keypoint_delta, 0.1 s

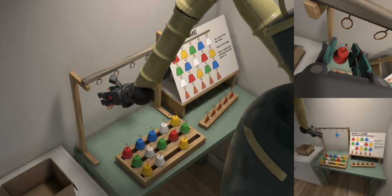R -142 1024 1190, -55 58 60, 74 0 67, 44. Camera 1403, 0 66 75, 100 -1 0

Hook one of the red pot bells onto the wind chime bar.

R484481505504500504492501494
